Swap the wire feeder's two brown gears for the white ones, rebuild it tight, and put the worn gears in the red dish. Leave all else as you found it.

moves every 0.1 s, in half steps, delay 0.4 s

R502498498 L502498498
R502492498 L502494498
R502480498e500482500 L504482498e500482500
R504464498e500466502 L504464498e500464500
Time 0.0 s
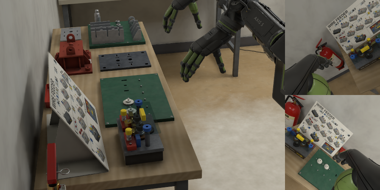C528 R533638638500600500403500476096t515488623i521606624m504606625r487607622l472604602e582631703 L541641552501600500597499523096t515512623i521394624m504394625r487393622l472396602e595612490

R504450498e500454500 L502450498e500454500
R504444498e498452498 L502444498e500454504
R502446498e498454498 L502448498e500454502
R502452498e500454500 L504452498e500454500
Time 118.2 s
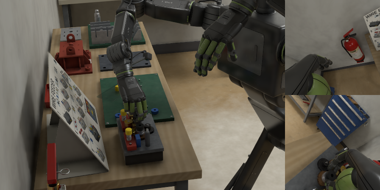C528 R491697588500600500554500416019t516531624i523564625m506565625r490540566l479539559e487628678 L545620520501600501584499554096t515512623i521394624m504394625r487393622l472396602e622605494

R503496499500382500500r500500497l500500498
R503496499502382501500t500526489i499489496m500487494r500500497l500500498
R503496499502382501500t499523491i499490497m501489495l500500498e513494399
R503496499502380501500t499520492i499492497m501490496r500501497l500501498
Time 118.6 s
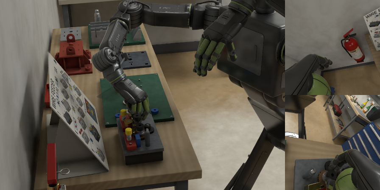C528 R490697588500600499597500475016t517533623i523563624m505564624r490540562l479540556e484633661 L545620520501600501584499554096t515512623i521394624m504394625r487393622l472396602e622605494

R503496499501382503500t498518493i499493498m500491497l500501498e520474424
R503496499501382503500t498517494i500494498m500492497r500501498l500501498
R502496501501382503500t497516495i500495499r500501498
R502496501501382503500t497515495m500492497l500501499
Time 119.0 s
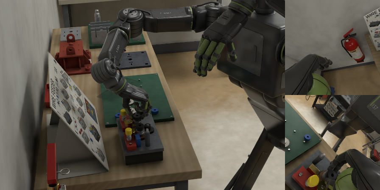C528 R490697588501600499582500558016t517532624i523563624m506564624r490540559l479540553e486633641 L545620520501600501584499554096t515512623i521394624m504394625r487393622l472396602e622605494

R502496501501382503500r499501499
R502496501501380503500t497515495m500493497r499502499
R502496501501382503500t497514495
R504496502499382502500m500492497
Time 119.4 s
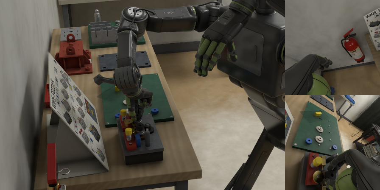C528 R490697587501600499510501600017t516532624i524563625m506565625r490542556l478541551e489628633 L545620520501600501584499554096t515512623i521394624m504394625r487393622l472396602e622605494

R503496503500382500500t499515495i499495498e495462548
R501496503500380500500t499518495i499492498m499488496
R501496503499382502500t499519494
R503496503497382501500t500520493
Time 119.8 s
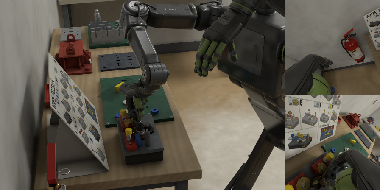C528 R490697587501600500430501572017t515532624i524563625m506566625r490543556l478542551e489622637 L545620520501600501584499554096t515512623i521394624m504394625r487393622l472396602e622605494

R502496505498382499500t500518494i499495498m500491496
R502498505498380499500t499513496i499497499m500493497e502496621
R502498505498382499500t499510497i499498499m500494498
R500496504497396501500t498509497i499499499m500495498
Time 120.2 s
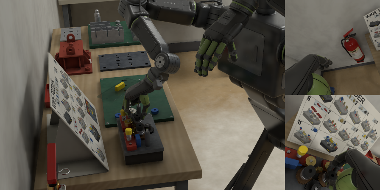C528 R491697587501600501400501493016t515532624i524562625m506565625r490543556l478542551e487617653 L545620520501600501584499554096t515512623i521394624m504394625r487393622l472396602e622605494

R500498504497410501500e515488561
R501498503498424499500m500494498
R500496500498456499500t499514496i499495499m500491497
Rt500520493i499492498m500489496
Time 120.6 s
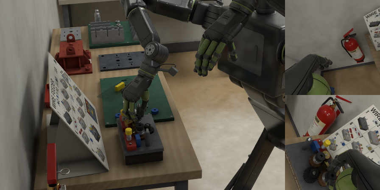C528 R492697588501600502438502422018t515531624i523563625m506565625r490543556l478542551e488616674 L545620520501600501584499554096t515512623i521394624m504394625r487393622l472396602e622605494

Rt500523492i499492498m500488495
Rt500522492m500489495
Rt500515495i499495498m500493497
R502498501498508499500t500504499i500499499m500498499
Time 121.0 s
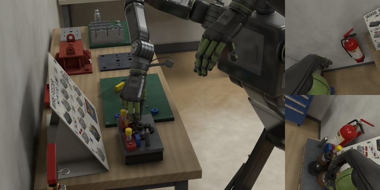C528 R492697588501600501469501405017t515531624i523562624m506564625r490543556l478542551e490613678 L545620520501600501584499554096t515512623i521394624m504394625r487393622l472396602e622605494

R502498501498524499500t500498500i500501500m500501500e493526506
R502498501500556500500t500497500i500504500m500503500e485550500
R500498500500586500500t500496500i500504500m500504500
R500498500499604502500
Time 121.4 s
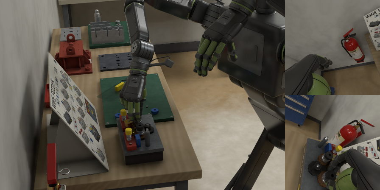C528 R492697588501600501467501406017t515531624i523562624m506564625r490543556l478542551e490613678 L545620520501600501584499554096t515512623i521394624m504394625r487393622l472396602e622605494

R501496498499612502500i500502500m500501500
R501498498499614502500t500498500i500501501r500498504l501498502
R501498498499616502500i500502501r500499503l501497503e501498383
R500498500502616501500r500498507l500498505
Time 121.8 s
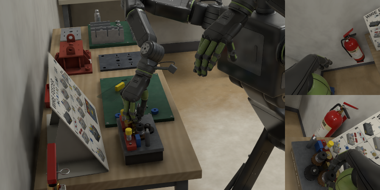C528 R491697588502600501422502438026t515527624i523566624m506569625r490543556l478542551e487621672 L545620520501600501584499554096t515512623i521394624m504394625r487393622l472396602e622605494

R499498502502616501500r500500504l500499504e514498402
R500500504503616499500t500499500i500501500m500501500r500500504e521486411
R498498504500616500500m500502501r500500502l501500502e526472424
R498496504499614502500r500500502l501500502
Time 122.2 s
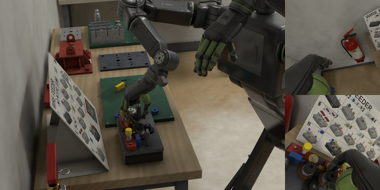C528 R491697587501600499402501518028t515525624i523568625m506568625r490541560l478539554e486622649 L545620520501600501584499554096t515512623i521394624m504394625r487393622l472396602e622605494

R498496504500614500500
R499498506498616499500r500500502l500500502
R498498506498616499500r500499501
R499498506500614500500r500499501
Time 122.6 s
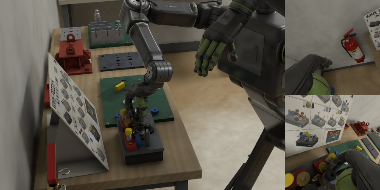C528 R490697587500600500449500586030t515524624i523569625m506569625r490541564l479539558e490619633 L545620520501600501584499554096t515512623i521394624m504394625r487393622l472396602e622605494

R501500507500614500500
R502500505498614499500
R500498504498614499500e484510556
R500498504497616501500
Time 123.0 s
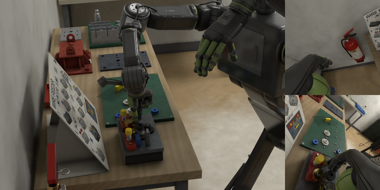C528 R490696588500600500533500594030t515524624i523569625m506569626r490541566l478539560e489626633 L545620520501600501584499554096t515512623i521394624m504394625r487393622l472396602e622605494

R502498505499616502500
R504498506498616499500
R503498503497614501500e497490603
R503498503497614501500
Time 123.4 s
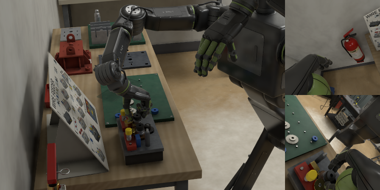C528 R490696588500600500593500538030t515524624i523569625m506569626r490540566l478539560e486629644 L545620520501600501584499554096t515512623i521394624m504394625r487393622l472396602e622605494

R504498502497616501500
R506498501497608501500
R506498501497602501500e520452559
R504496500496578500500
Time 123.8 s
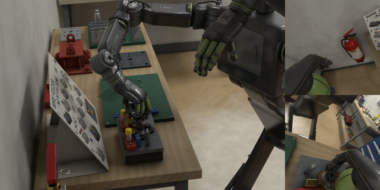C528 R491696588500600501589501454030t515524624i523569625m506569626r490540566l478539560e485627665 L545620520501600501584499554096t515512623i521394624m504394625r487393622l472396602e622605494

R504494500496540500500
hold
hold
hold
